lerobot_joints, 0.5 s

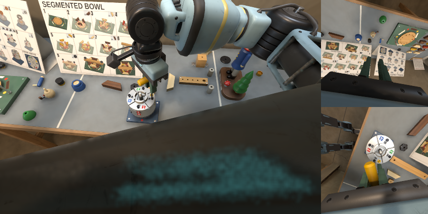R joints 96 24 -79 110 86 -99 155, 392 -61 181, 0 0 -100, 94 35 0, 18. L joints 147 77 -118 122 82 -72 25, 467 380 315, 58 -1 -82, 30 94 19, 21. Torso joints 494. Base. Head -15 60. Camera 110 -17 541, 48 -13 -87, -26 -97 0
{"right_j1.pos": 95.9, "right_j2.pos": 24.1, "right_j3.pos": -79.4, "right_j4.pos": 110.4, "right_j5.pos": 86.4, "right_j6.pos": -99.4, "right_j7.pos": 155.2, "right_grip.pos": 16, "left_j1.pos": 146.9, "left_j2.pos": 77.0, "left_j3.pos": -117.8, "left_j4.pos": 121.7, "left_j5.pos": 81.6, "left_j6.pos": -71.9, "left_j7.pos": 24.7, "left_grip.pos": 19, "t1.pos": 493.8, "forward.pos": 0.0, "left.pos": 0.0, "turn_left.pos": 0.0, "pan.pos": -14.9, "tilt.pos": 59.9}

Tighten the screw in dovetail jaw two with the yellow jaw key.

{"right_j1.pos": 96.7, "right_j2.pos": 24.2, "right_j3.pos": -80.2, "right_j4.pos": 110.5, "right_j5.pos": 87.0, "right_j6.pos": -98.8, "right_j7.pos": 98.9, "right_grip.pos": 0, "left_j1.pos": 146.8, "left_j2.pos": 77.0, "left_j3.pos": -117.9, "left_j4.pos": 121.6, "left_j5.pos": 81.6, "left_j6.pos": -71.8, "left_j7.pos": 24.8, "left_grip.pos": 19, "t1.pos": 494.2, "forward.pos": -0.1, "left.pos": 0.0, "turn_left.pos": 0.0, "pan.pos": -14.9, "tilt.pos": 59.9}
